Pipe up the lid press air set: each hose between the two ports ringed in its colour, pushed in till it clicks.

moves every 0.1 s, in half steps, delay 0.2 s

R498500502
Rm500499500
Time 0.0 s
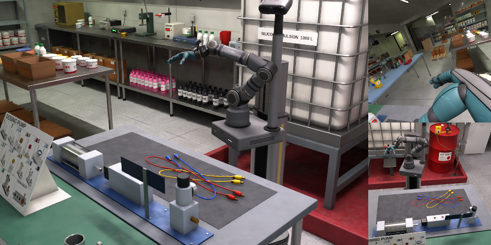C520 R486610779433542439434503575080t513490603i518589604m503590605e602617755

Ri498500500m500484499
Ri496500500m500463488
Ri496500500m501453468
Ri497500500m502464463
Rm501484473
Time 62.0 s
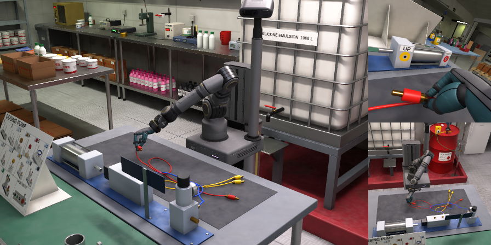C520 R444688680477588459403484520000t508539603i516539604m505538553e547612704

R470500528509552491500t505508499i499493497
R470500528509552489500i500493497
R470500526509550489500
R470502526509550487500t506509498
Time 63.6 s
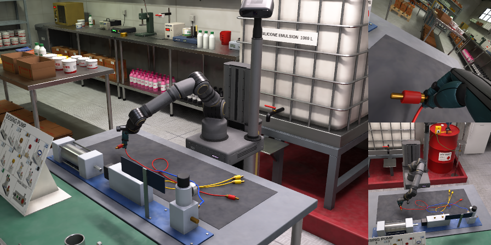C520 R426693698483598497469497595000t509539605i519539604m505539553e514618702

R466540534t505514495i498490495
R479526523t505515495i498489495
Ri499488494
Rt506513496i502490495
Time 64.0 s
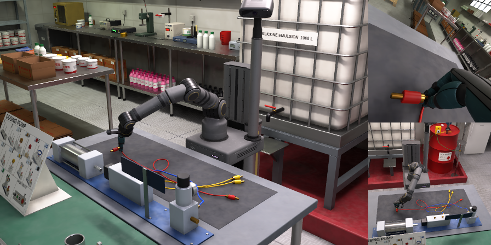C520 R421699703488599498482500598000t508539604i516538604m505539553e504625702

Rt507515495i502488494
Rt507518494i502486493
Rt508519493i503485493
Rt508521491i503483491
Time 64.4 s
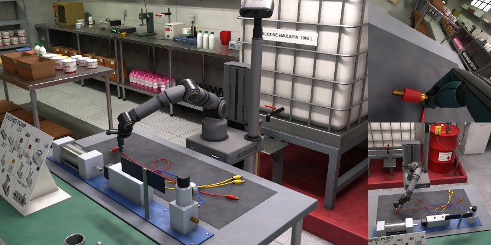C520 R420700704488599498482500598000t507539604i515538604m505539553e503626702

Rt507520492i502484491
Rt506509497i501495497m500500501
Rt506491500i499512501m500498504
Rt505481500i497522502m500498506
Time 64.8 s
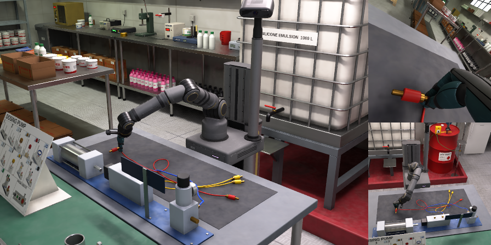C520 R420700704488599498482500598000t507539604i515537603m505539553e503626702

Rt506479500i497524502
Rt507479500m500501504
Rt506482500i499505500m500501503
Rt504485500m500500502
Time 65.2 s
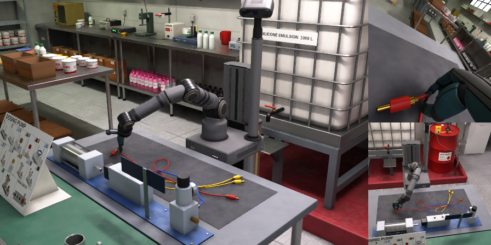C520 R420700705488599498483500598007t511527603i513557605m505537558e503626702

Rt503489501
Rm500500501
Rt500495502m500500501
Rt499497502
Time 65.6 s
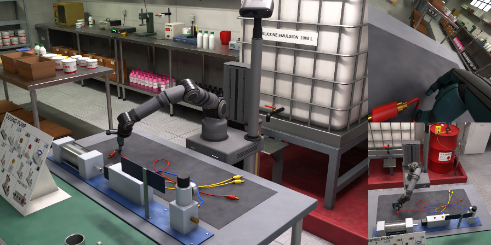C520 R420700705488599498483500598021t515515603i513560605m505537561e503626702

R500498498t498500501i500498500m500499501
R500484498t497503501
R500468498500500502500t497504500
R506454500497496510500t498505500
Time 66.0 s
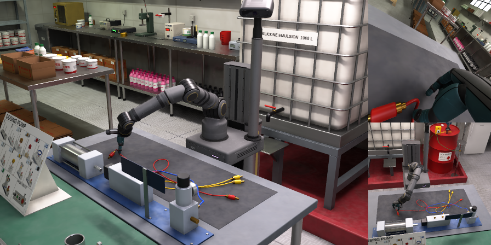C520 R420700705488599498483500598020t515515604i513559605m505537562e503626702

R510448501495494520500t499502500i500501500
R518454503490490529500t500504499i500496499
R522464501488488537500t500502500i500499500
R528474504485488541500t500504500i500497500
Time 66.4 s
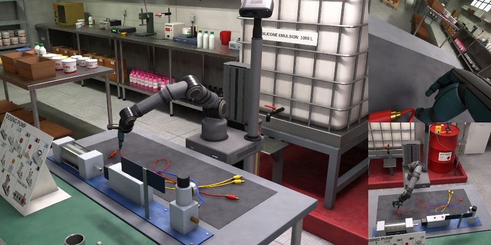C520 R421693704482598496481501598016t513519604i513558605m505536562e506622703

R530482504485486541500t500499501i500502501
R532486504485486541500t500501500i500499500
R534488502485486541500i500501500
R536490502483486541500
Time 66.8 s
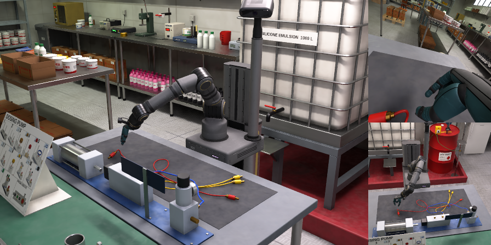C520 R424689705462591487474502596013t513521605i513557605m505536562e518614705

R536492502483486541500
R536492504486488537500t500499500
R532490502488490533500
R522492501
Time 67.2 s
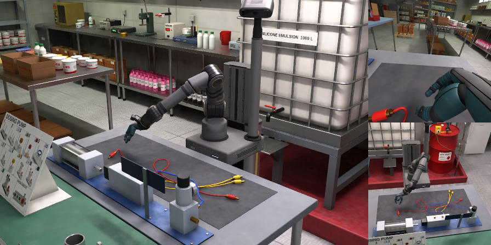C520 R429687705444579476466504594012t513522604i513557605m505536562e531610705

R510494501495496512500
hold
hold
hold
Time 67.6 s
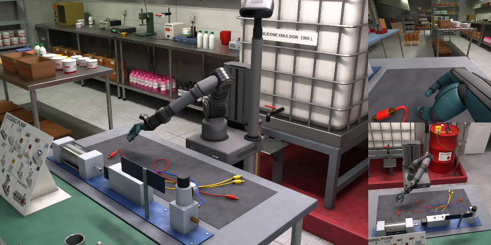C520 R432685705436571471462504592013t513521604i513557605m505536562e541613702

R488498497504488496500
R476496493509478491500
R467494490511466485500
R463492488513462483500
R463492488513460481500
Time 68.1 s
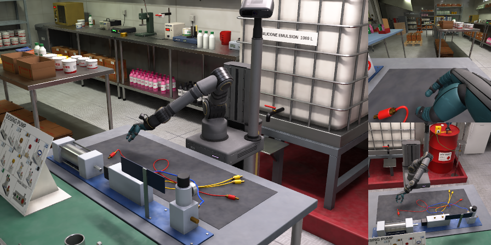C520 R431685704438572469458503591013t513521604i513557605m505536562e540613703

R463492488513458481500
R465492490513458481500
R463490488513458483500
R463488488513460485500
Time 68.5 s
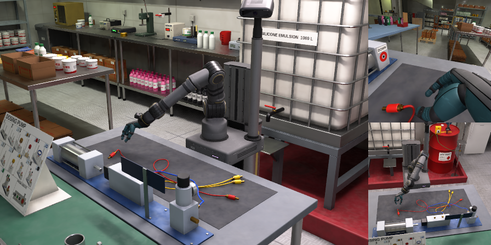C520 R426685702453580463440502580013t513521604i513557605m505536562e531607710

R465488488511466487500
R474490492507476490500
R484494495504486494500
hold
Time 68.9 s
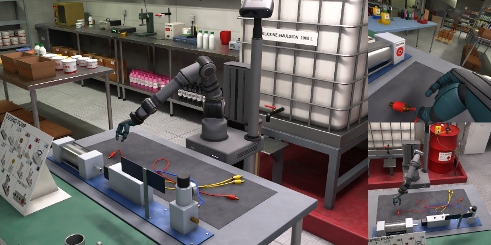C520 R421684700469587461425503566013t513521604i513557605m505536562e522603720

hold
hold
hold
hold
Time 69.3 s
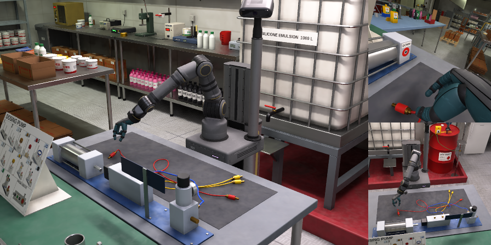C520 R419683699473588461421503561013t513521604i513557605m505536562e519603722

hold
R500500500
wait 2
R495518492
R489536481t500501500i500499500
R482556473t500504499i500497499
R480564469t500502500i500499500
R482562475
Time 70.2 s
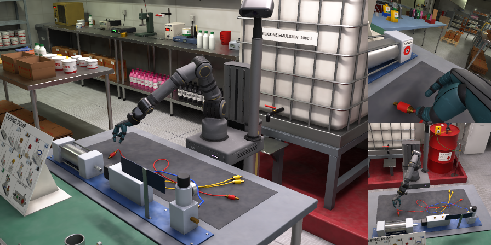C520 R419686698473588461421503561012t513522604i513557605m505536562e518604721

R487554483t500504499i500497499m500500499
R493540490498500500500t500501500i500500501m500500501
R496528496i500499500m500500501
R498518498t500503499i500496499m500500499
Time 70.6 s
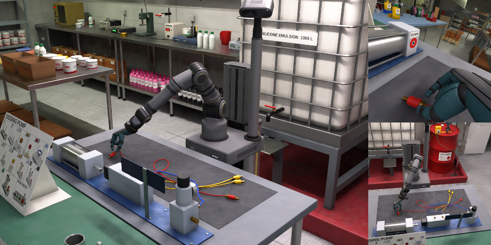C520 R416695694473588461421503561008t513525604i513555604m505536562e514609713

Rt500499500i500499500m500501500
Rt500503500i500496500m500500499
Rt500505499i501495499m500500497
Rt500500501i500499500m500500501
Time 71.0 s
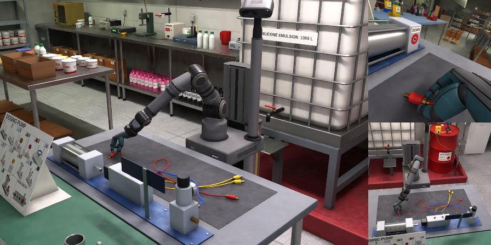C520 R416698694473588460421504561007t513526604i513554605m506537562e513611711

Rt500503499i500497499m499500500
Rt500504499i500496499m500500498
Rt501506499i501495499
hold
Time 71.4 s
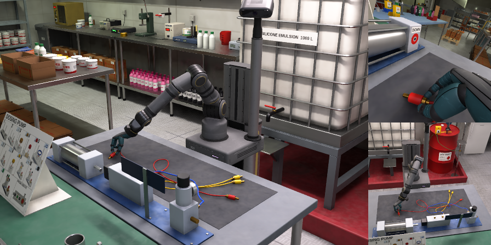C520 R416698694473588460421504561004t513527604i513551605m505536561e512611711

Ri501495499m500500497
Rt500506499
Rt500506498i500494498m500500497
hold
Rt500505499i500495499
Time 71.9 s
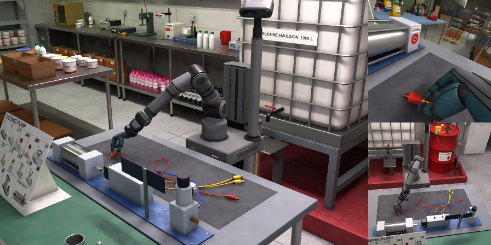C520 R416698694473588460421504561003t513528604i513551605m506537557e513611711

Rt500502500i500499500m500500501
Rt500499500i500501500
Rt500499500i500501500
Rt500498500i500502500
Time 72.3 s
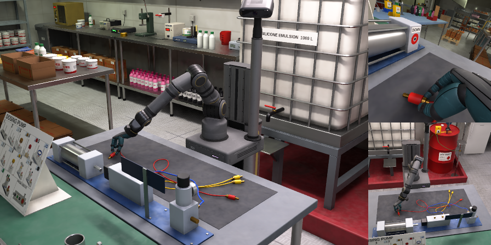C520 R416698694473588460421504561003t513528604i513551605m506537555e513611711

Rt500498500
hold
Rt500498500i500501500m500500502
Rt500498500i500501500m500501503
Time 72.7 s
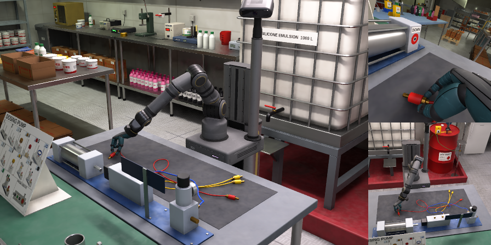C520 R416698694473588460421504561006t513526604i513553605m506537556e513611711

R500502500i500501500m500501503
R500504500i500501500m500501503
hold
hold
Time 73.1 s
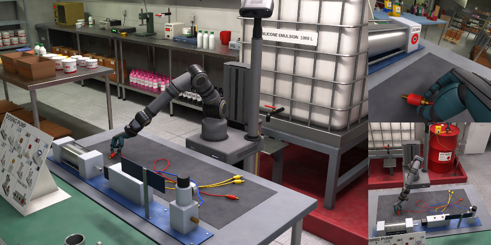C520 R416698694473588460421504561009t513524604i513554605m506537559e512611711

Rm500500501
Rt500502500i500498500m500499502
Rt500505500i500496500
Ri500496500
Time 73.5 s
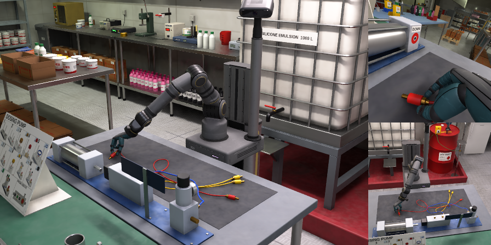C520 R416699693473588460421504561010t512524604i513555605m506538561e512612710

Rt500504500i500495500
Rt500504500i500495500
Rt500503499i500497499
Rt501505498i501495498m500500497
